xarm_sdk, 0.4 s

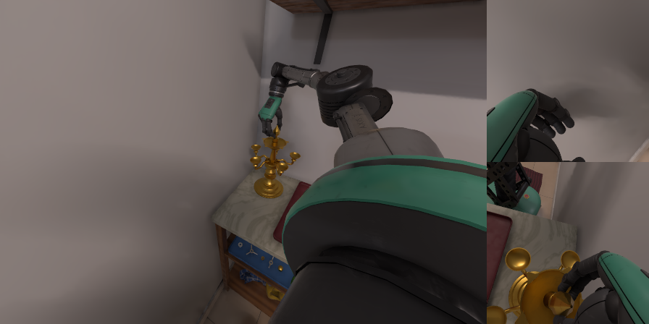R 413 -612 320, -15 -33 -93, 15 92 -35, 24, tips 13 26 124, 24 66 125, 6 64 125, -10 40 60, -21 40 54. L 268 230 -13, -3 4 -100, -100 5 4, 39, tips 15 -20 124, 21 -74 125, 4 -74 126, -12 -75 122, -28 -76 109. Base. Head -46 34. Camera 71 -64 604, 57 -59 -57, -72 -70 1
right.set_servo_cartesian([412.7, -612.2, 320.3, -159.3, -5.0, 169.1])
right.set_gripper_position(210)
right.move_thumb(13.3, 26.0, 124.2)
right.move_index(24.4, 65.7, 125.3)
right.move_middle(6.4, 63.7, 124.8)
right.move_ring(-9.6, 39.9, 59.6)
right.move_little(-21.1, 39.5, 54.1)
left.set_servo_cartesian([268.2, 230.0, -13.3, 178.0, 2.4, -92.7])
left.set_gripper_position(345)
left.move_thumb(14.8, -19.6, 124.3)
left.move_index(21.0, -73.6, 125.4)
left.move_middle(4.1, -73.6, 125.5)
left.move_ring(-12.4, -74.6, 121.7)
left.move_little(-27.6, -76.5, 109.2)
base.move(0.0, 0.0, 0.0)
head.move(-45.8, 34.1)

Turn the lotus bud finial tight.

right.set_servo_cartesian([411.8, -613.6, 321.0, -159.5, -4.4, 120.4])
right.set_gripper_position(77)
right.move_thumb(18.0, 43.0, 119.6)
right.move_index(22.7, 57.1, 123.3)
right.move_middle(6.3, 57.4, 122.8)
right.move_ring(-9.7, 40.9, 57.0)
right.move_little(-21.1, 40.5, 51.7)
left.set_servo_cartesian([267.7, 230.2, -13.2, 178.0, 2.4, -92.7])
left.move_thumb(14.8, -19.3, 124.5)
left.move_index(20.9, -73.8, 125.5)
left.move_middle(4.1, -73.7, 125.2)
left.move_ring(-12.5, -75.0, 121.7)
left.move_little(-27.5, -76.6, 109.1)
base.move(-0.1, 0.0, 0.0)
